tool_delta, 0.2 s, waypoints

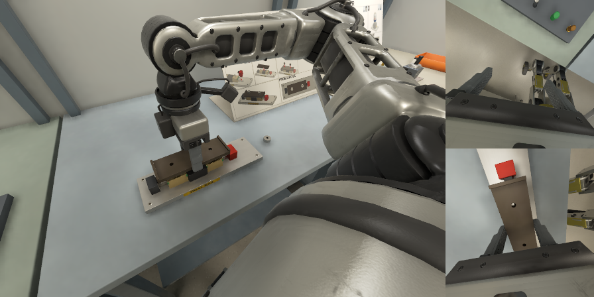R -69 274 254, 0 100 0, 50 0 -87, 56. L -398 189 -145, -1 100 0, 72 1 70, 110. Base. Head -44 45. Camera 344, 0 71 71, 100 0 0

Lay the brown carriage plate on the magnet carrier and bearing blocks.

R500500507500500500490 L500500500 B500500500 E501500
